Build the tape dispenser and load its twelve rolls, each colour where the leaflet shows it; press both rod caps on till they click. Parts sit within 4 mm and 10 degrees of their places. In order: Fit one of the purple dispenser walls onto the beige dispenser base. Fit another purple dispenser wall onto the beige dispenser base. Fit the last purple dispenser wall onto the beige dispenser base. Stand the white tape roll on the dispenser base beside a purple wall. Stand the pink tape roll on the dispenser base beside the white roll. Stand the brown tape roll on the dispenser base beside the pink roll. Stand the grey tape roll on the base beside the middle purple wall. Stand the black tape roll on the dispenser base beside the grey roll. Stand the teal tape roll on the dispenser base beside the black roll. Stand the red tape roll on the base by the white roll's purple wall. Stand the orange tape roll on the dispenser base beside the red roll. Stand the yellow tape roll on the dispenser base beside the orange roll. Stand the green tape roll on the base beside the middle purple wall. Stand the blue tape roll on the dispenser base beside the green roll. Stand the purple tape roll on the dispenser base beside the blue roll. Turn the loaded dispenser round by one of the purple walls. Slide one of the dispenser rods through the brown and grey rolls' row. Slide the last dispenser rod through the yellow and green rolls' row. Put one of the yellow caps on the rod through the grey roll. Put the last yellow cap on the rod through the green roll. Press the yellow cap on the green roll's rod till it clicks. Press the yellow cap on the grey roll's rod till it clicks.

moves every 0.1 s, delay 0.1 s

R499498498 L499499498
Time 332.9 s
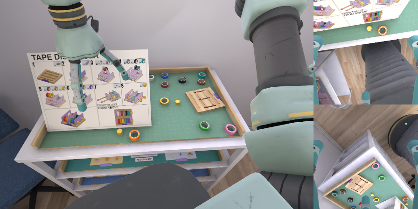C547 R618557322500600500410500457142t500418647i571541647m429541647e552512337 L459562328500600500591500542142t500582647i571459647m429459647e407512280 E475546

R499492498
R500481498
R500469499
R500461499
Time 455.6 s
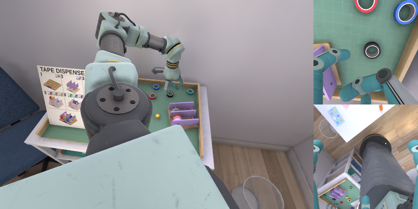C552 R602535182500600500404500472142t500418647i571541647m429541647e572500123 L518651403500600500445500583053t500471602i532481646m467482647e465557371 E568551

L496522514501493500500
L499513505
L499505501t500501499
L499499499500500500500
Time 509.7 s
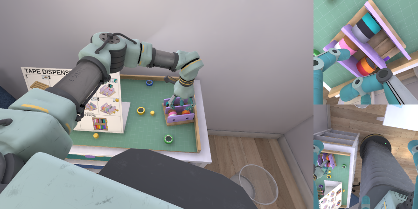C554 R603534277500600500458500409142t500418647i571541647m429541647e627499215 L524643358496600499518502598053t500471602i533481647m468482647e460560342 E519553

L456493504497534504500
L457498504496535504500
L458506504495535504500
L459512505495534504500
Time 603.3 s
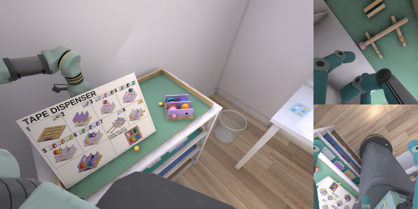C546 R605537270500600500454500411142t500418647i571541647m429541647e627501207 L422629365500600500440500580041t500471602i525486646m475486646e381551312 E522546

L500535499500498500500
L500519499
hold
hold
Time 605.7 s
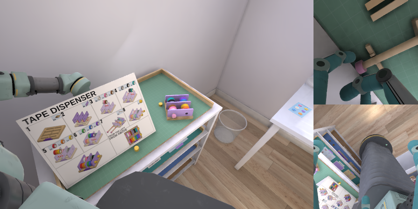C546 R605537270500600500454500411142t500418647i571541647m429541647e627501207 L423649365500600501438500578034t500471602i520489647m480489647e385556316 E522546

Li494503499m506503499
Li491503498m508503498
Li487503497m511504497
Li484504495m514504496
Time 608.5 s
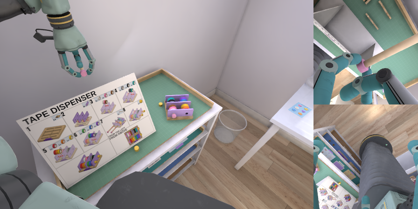C546 R605537270500600500454500411142t500418647i571541647m429541647e627501207 L443573361500600501456499590026t500471602i516492647m484493648e390527316 E522546

L561499487500504499500
L560499486500505499500
L560498486500505499500
L560499486500504500500
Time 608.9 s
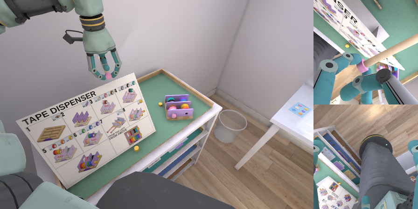C546 R605537270500600500454500411142t500418647i571541647m429541647e627501207 L463573357500600501460499592026t500471602i516492647m484493648e403524325 E522546

L561499487500504500500
L561499487500504499500e549491520
L560498487500504499500
L559498487501504499500
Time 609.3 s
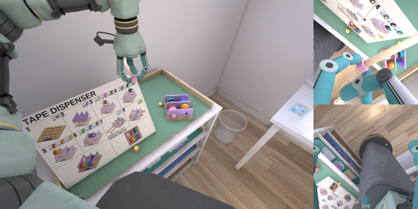C546 R605537270500600500454500411142t500418647i571541647m429541647e627501207 L486573352500600501465499594026t500471602i516492647m484493647e421520333 E522546

L559498487501505499500
L560499487500505499500
L560499487500504500500
L560499487500504500500
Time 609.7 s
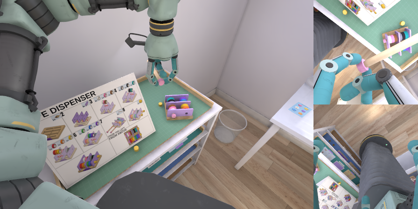C546 R605536270500600500454500411142t500418647i571541647m429541647e627501207 L508572348500600501471499596026t500471602i516492647m484493647e442518337 E522546

L559499487501504499500
L559501488501505499500
L555506488501505499500
L542523491500505500500
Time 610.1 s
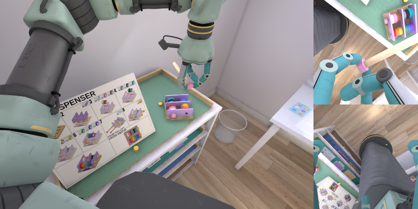C546 R605537270500600500454500411142t500418647i571541647m429541647e627501207 L531573343500600502476498597026t500471602i516492647m484493647e463518336 E522546

L525541494500505500500
L509555498500504499500
L501559499500504499500
L498560500500504499500
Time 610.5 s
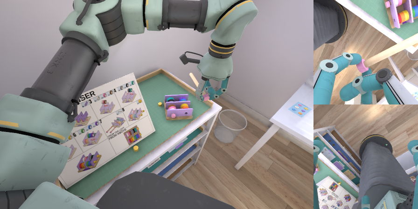C546 R605537270500600500454500411142t500418647i571541647m429541647e626501207 L540589341500600502482498598026t500471602i516492647m484493647e470529339 E522546

L498560499501505500500
L499560499501505500500
L499561499501504500500
L499560499500504499500
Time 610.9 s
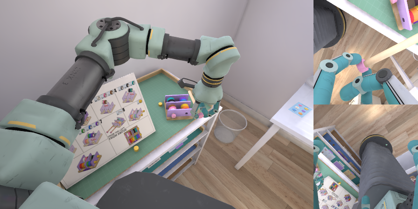C546 R605537270500600500454500411142t500418647i571541647m429541647e627501207 L541612341500600502488498599026t500471602i516492647m484493647e471544341 E522546

L498558500500504499500
L498553500
L498547500501502500500
L499539499
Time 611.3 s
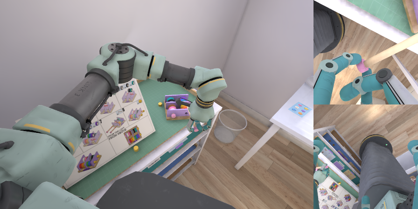C546 R605537270500600500454500411142t500418647i571541647m429541647e626501207 L541636341500600502493498600026t500471602i516492647m484493647e472558341 E522546

L499531499
L499519499
hold
hold
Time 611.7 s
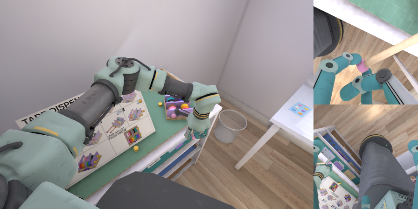C546 R605537270500600500454500411142t500418647i571541647m429541647e626501207 L541644341500600503493497600026t500471602i516492647m484493647e473564341 E522546

hold
hold
hold
hold
L498498500
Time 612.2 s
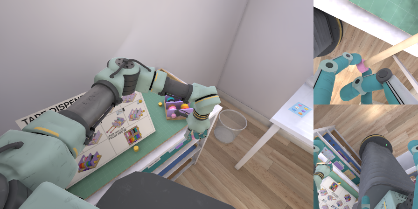C546 R605537270500600500454500411142t500418647i571541647m429541647e626501207 L541644341500600503493497600026t500471602i516492647m484493647e473564341 E522546

hold
hold
L498499499
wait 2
L499500498497503500500
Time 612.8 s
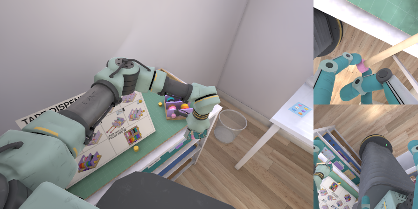C546 R605537270500600500454500411142t500418647i571541647m429541647e626501207 L540644342500600503493497600026t500471602i516492647m484493647e473564341 E522546

L499501496494505500500
L499501497
hold
hold
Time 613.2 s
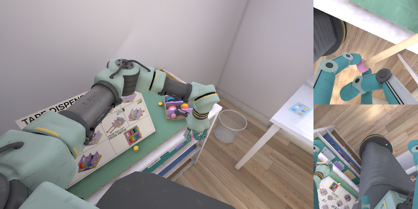C546 R605537270500600500454500411142t500418647i571541647m429541647e626501207 L541645341500600497498503600026t500471602i516492647m484493647e473565341 E522546

hold
hold
L498499499
L498500499
hold
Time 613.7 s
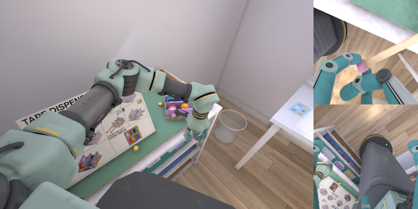C546 R605537270500600500454500411142t500418647i571541647m429541647e626501207 L540645341500600497497503600026t500471602i516492647m484493647e473565341 E522546

hold
hold
L499498501
L499497502
L499497505
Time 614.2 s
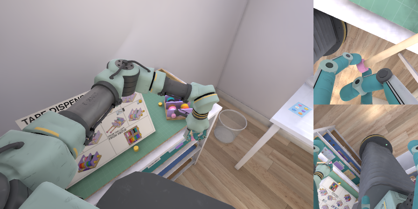C546 R605537270500600500454500411142t500418647i571541647m429541647e626501207 L540645341500600497497503600026t500471602i516492647m484493647e473565341 E522546

L498498507
L498498509
L498498509
L498498511
